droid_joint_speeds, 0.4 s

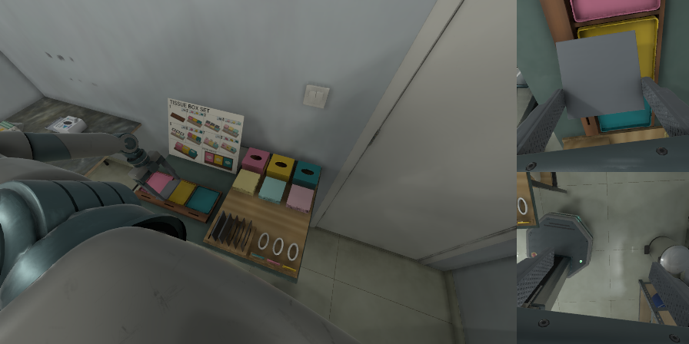R joints 105 69 -70 139 -60 107 -105, 351 -328 551, 0 0 -100, 0 -100 0, 128. L joints -54 77 16 95 99 -51 89, 298 605 103, 6 -30 -95, 98 19 0, 103. Torso joints 922. Base. Camera 116 39 837, 50 30 -81, 52 -86 0

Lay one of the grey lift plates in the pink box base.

[0.00, 0.00, 0.00, 0.00, 0.00, 0.00, 0.00, 0.00, 0.72, 0.03, -0.70, -0.14, -0.87, -0.13, 0.57, 0.29, 0.000, 0.000, 0.000, 0.000]
